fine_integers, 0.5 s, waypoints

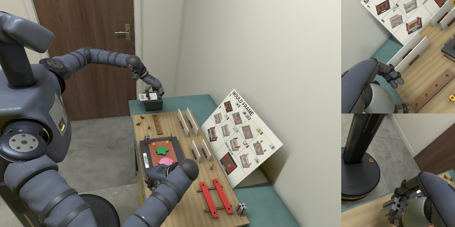R 439 -211 106, -1 1 -100, -63 77 2, 18, tips 15 30 124, 23 64 125, 6 64 125, -10 40 60, -21 40 54. L 521 295 184, 0 0 -100, -98 22 0, 33, tips 15 -23 125, 24 -71 125, 7 -71 125, -10 -40 66, -22 -39 59. Base. Camera 328 -667 847, 23 75 -62, 97 -24 7
43869,-21148,10597,10577,-29557,-252,1816,1548,3048,12413,2331,6354,12541,551,6373,12499,-954,4028,5971,-2115,3997,5410,52062,29482,18350,19617,-24498,-33,3288,1531,-2303,12477,2381,-7077,12550,664,-7106,12515,-990,-4002,6584,-2151,-3885,5946,0,0,0

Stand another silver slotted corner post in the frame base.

52439,-15260,14657,4196,-31151,-292,356,1773,5151,11686,2174,5226,12175,525,5297,12045,-1051,4201,5586,-2137,4172,5073,52057,29511,18341,19615,-24496,-32,3318,1520,-2314,12478,2379,-7083,12548,666,-7112,12511,-994,-3998,6575,-2130,-3885,5958,-1,1,-1
